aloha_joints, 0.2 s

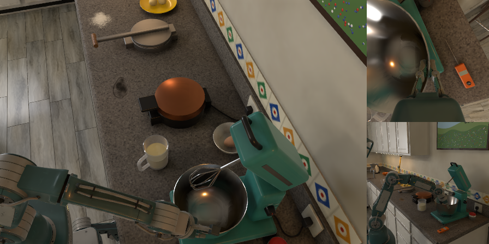R joints 26 17 96 15 37 -5, 562 -229 153, 52 -8 -85, -45 -87 -19, 3. Base. Camera 414 -500 1123, 18 55 -81, 95 -31 0
[0.455, 0.296, 1.681, 0.262, 0.649, -0.095, 0.04, 0.000, 0.000, 0.000]

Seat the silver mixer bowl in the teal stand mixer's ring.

[0.461, 0.295, 1.689, 0.295, 0.644, -0.120, 0.00, 0.000, 0.000, 0.000]
